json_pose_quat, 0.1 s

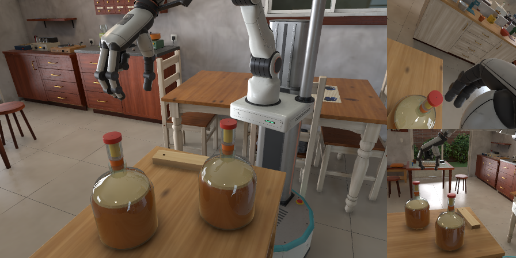R 801 8 1223, 1 0 -100, 100 -9 1, 66, tips 21 23 177, 34 110 178, 9 110 178, -14 57 93, -30 56 84. Base. Camera 1199 583 1426, -66 -61 -43, -66 75 -4
{"arm": {"position": [0.801, 0.008, 1.223], "rotation": [0.002, 0.739, 0.674, 0.003], "gripper": 0.066, "thumb": [0.021, 0.023, 0.177], "index": [0.034, 0.110, 0.178], "middle": [0.009, 0.110, 0.178], "ring": [-0.014, 0.057, 0.093], "little": [-0.030, 0.056, 0.084]}, "base": [0.000, 0.000, 0.000]}

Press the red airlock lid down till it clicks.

{"done": true}
